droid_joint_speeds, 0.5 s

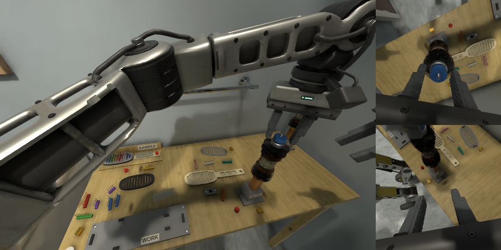R joints 116 76 -103 99 -51 85 -62, 409 -299 1035, 4 57 -82, 100 -7 0, 42. L joints 107 -17 -82 55 -79 102 -119, 408 -151 1045, 0 0 -100, 25 97 0, 41. Torso joints 357. Base. Camera 126 19 1247, 80 17 -58, 21 -98 0

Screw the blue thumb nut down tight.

[0.00, 0.00, 0.00, 0.00, 0.00, 0.00, 0.00, 0.62, 0.09, 0.01, -0.14, 0.01, 0.16, -0.09, 2.06, 0.63, 0.001, 0.000, 0.000, 0.000]
